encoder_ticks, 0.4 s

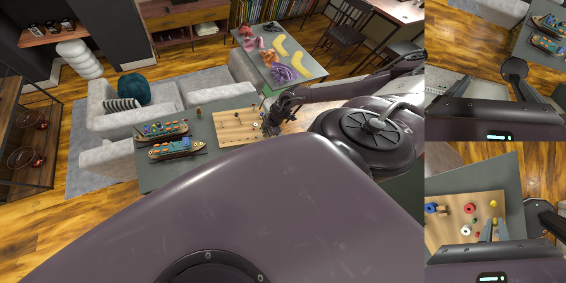R joints 80 91 -127 102 -43 -9 28, 274 -481 51, 0 -1 -100, -93 36 -1, 12. L joints 11 139 3 118 -78 49 120, 348 382 500, 0 0 -100, 0 -100 0, 110. Torso joints 874. Base. Head -31 65. Camera 106 -33 745, 36 -22 -90, -52 -85 0
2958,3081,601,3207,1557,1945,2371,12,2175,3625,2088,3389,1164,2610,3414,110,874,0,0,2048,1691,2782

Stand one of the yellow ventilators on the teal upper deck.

2986,3101,654,3292,1464,1906,2430,0,2174,3625,2088,3388,1165,2610,3414,110,874,0,0,2048,1691,2782
